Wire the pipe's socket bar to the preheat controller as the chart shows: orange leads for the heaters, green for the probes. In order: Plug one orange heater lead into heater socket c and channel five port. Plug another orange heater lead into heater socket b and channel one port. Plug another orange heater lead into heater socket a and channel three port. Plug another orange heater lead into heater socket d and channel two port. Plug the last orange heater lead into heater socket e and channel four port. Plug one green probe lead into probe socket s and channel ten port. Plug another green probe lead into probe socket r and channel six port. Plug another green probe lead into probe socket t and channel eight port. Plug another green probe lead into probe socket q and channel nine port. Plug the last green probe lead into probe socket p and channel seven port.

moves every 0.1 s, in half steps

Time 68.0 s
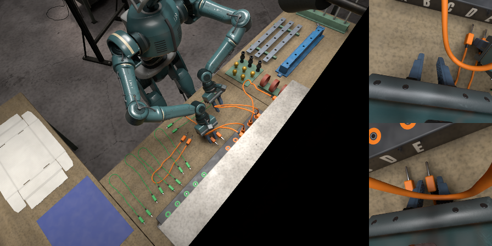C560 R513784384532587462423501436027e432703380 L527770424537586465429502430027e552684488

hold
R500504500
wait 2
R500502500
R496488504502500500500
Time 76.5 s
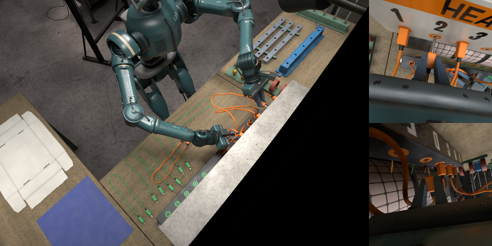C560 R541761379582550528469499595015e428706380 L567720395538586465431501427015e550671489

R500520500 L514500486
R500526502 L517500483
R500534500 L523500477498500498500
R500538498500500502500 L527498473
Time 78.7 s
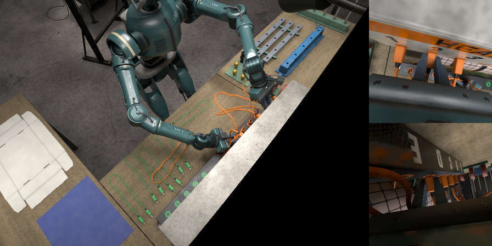C560 R541769379581551528468498595015e431711383 L574720389538586465431501427015e545674482

R500510500500500502512 L502498498498500498512
R500506500500500502500
hold
L500500502
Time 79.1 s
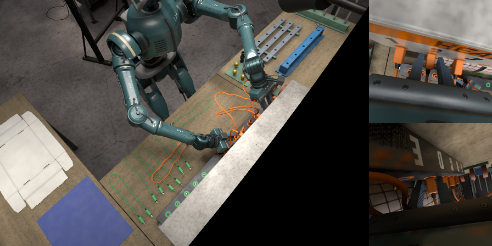C560 R541770379581551528468498595027e431711382 L574720389539585465431501427027e546674483

R498500500 L498498504
R490492498498498500500 L490488510500500500500
R476482497496496500500 L475474521500500502500
R456472503488488502500 L453462544502500506500
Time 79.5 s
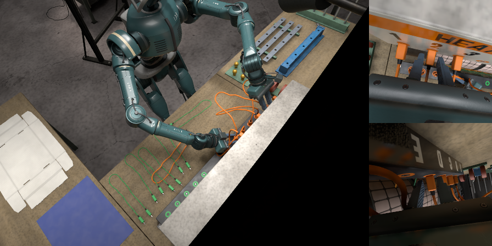C560 R540769378581552528468500595027e428710381 L573718390539585465431501427027e548671486

R436466508478476505500 L432458566504500512500
R419464519464460511500 L415464581503498518500
R409464531456450515500 L403474591503498522500
R405468541453444516500 L399486597505498526500
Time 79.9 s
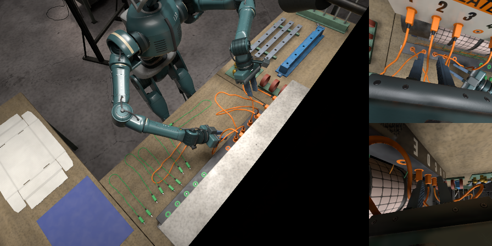C560 R524761382570563533445518581027e417698377 L555710406529589466432494427027e555664498

R404472545455440517500 L399494597507496530500e526488557
R402476549457438521500e460436497 L397500599511494534500e522492553
R400478553461442525500e466438501 L395508599513496536500e522504549
R400482557465448527500e472444503 L399524595511496536500e521512543
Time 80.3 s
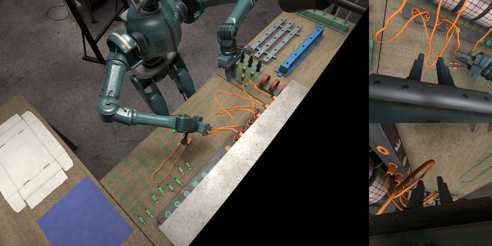C560 R504755391546582535415528544027e408685376 L534710426510595471437483424027e560663510

R398486559467454531500 L403546589511498530500
R400490561469468537500 L420576573509504516500
R402494559469482539500 L438602554508510498500
R406500557465500539500 L461622533503514482500
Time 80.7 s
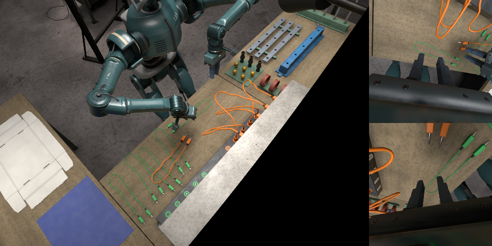C560 R483753403517596523402514517027e403675377 L517724441498597477438481424027e563668514

R412502551463514537500 L477626517499516470500
R431504540465524529500 L492614506499516466500
R449506528469528519500e532490499 L498596500499516468500
R465506517478524509500 L500572496499512476500
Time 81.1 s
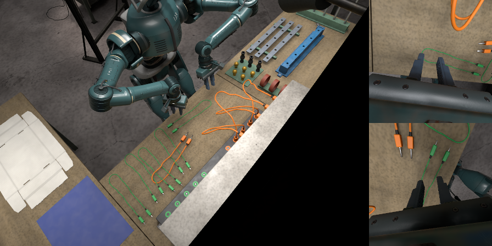C560 R468754411499600497404500529027e408670378 L514747443517595476427496432027e560676503

R480504511486516506500 L500548498499508484500
R492500506 L502524498498504490500
R498500502498504502500 L502508500
hold
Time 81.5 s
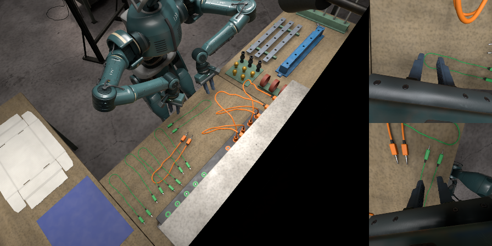C560 R465754413496599490407500536027e411670378 L514754443524593474424502435027e558678499

hold
hold
B499498500
B500494501
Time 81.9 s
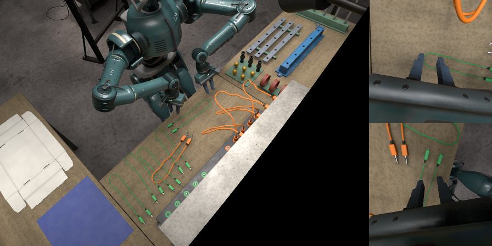C560 R465754413496599490407500537027e411670378 L514754443524594474424502435027e558678499

B501489502
B502485503
B502481503
B502478504
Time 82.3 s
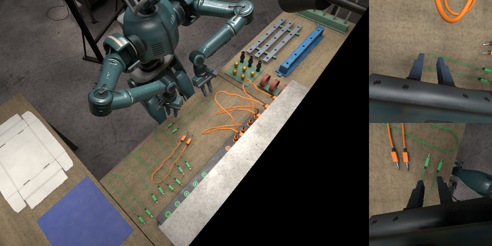C560 R462754408496599490407500536027e408670373 L511754438524594474425502434027e555678495

B502474505
B502471506
B503468507
B503466507
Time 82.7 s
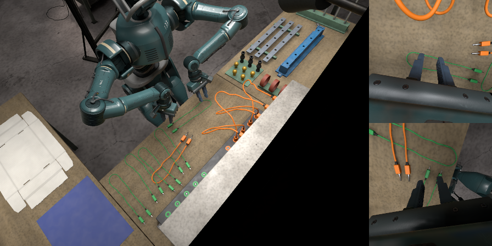C560 R456754398496599490406500534027e403670363 L504754429525594475426502433027e547678488

R500500500 B503464507
B504462507
B504461508
B504460508
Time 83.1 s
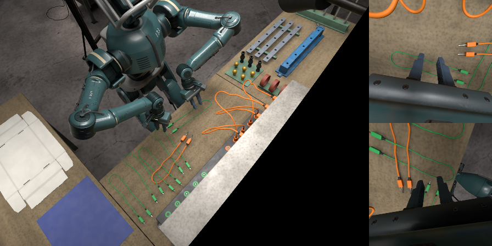C560 R448754386496599490405500532027e397670350 L496754418525594475427502431027e538678478

B504460508
B504460508
B504461508
B503463507
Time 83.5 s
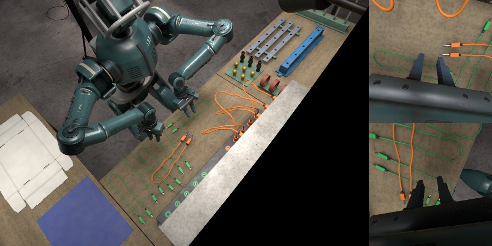C560 R441754373497599490405500530027e390670336 L487754406526594476429502430027e528678467

B503465507
B503466507
B503469506
B503471505
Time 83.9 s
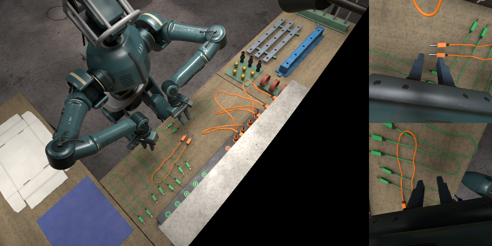C560 R435754363497599490404500529027e384670324 L481754397526594477430502429027e520678457

B502475505
B502479504
B501482504
B501486503
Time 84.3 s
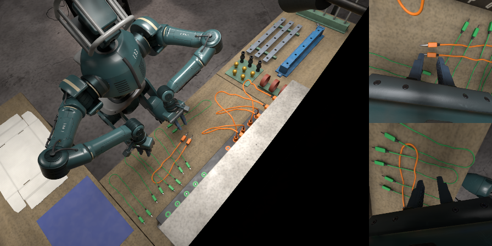C560 R431754356497599490404500527027e381670316 L477754391527594477431502428027e515678451

B501490502
hold
hold
hold
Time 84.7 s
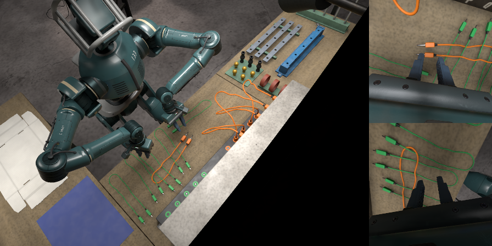C560 R430754354497599490404500527027e380670313 L476754389527594477431502427027e514678449

hold
hold
R502508492502500500495 L510500514500498500495
R505516484 L525498533
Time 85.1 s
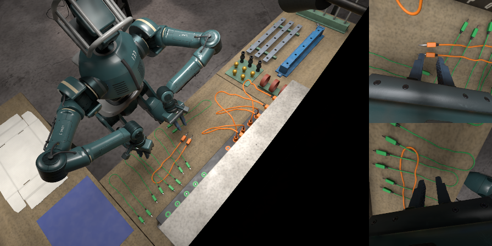C560 R430755353497600491404499527022e380670313 L477754391527594477432502427023e514678450

R509530472504500498500 L546498558500496500500
R513542462506500498500e478536491 L561498580500492500500
R516552452508500496500e472546491 L573498594500492502500
R516554448510500496500e478544495 L577496601500492502500
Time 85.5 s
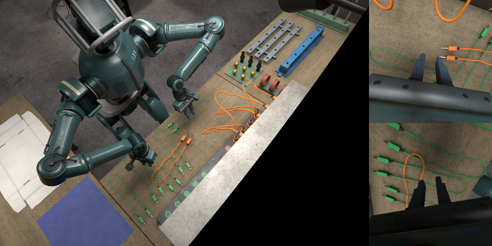C560 R433764345499600496404500527022e376677312 L490753408527594478435501424022e519677470

R513550454508500498500 L569496592500492500500
R511538464506500498500 L556498576500492500500
R509526474 L540498553
R507518482502500498500 L527500535502496500500
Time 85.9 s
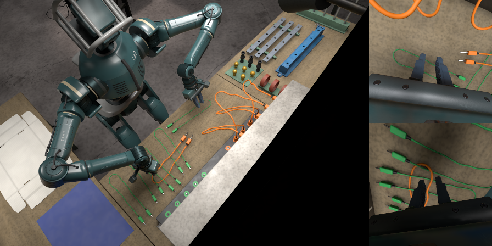C560 R436771338499600500404500527022e374682311 L500753422527594479438500421022e518678496

L513500516
hold
R500500500
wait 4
R502500500 L502500500
hold
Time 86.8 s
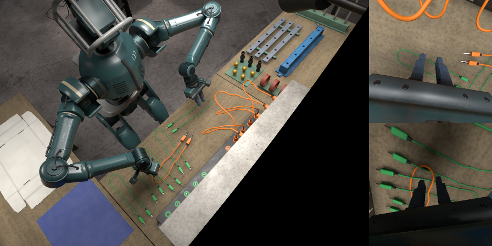C560 R436772338500600500404500527022e374682311 L501753423528594480439501421022e518678499

L502500500
hold
hold
R496518502500500500495
R494536502
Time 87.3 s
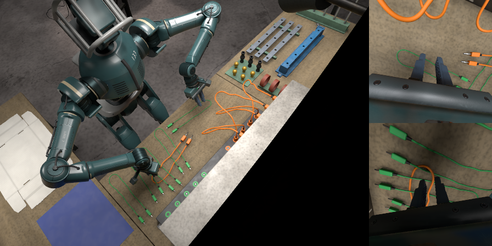C560 R436774338500600500404500527017e375683311 L501753423528594480439501421022e517678499

R492548502
R494546502e502536500 Le500502500
R496536502 Le500494498
R498524500500500500489
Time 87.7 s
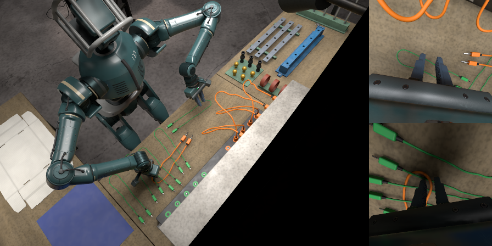C560 R435783338500600500404500527013e375689311 L501753423528594480439501421022e518678499

hold
R500504500
hold
R500500500
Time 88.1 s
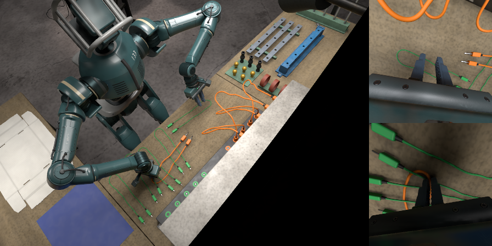C560 R435783338500600500404500527006e376689311 L501753423528594480439501421022e517677498

R500488500502500498497
R502474500502502496500
R502454498500506494500
R504436498500510492507
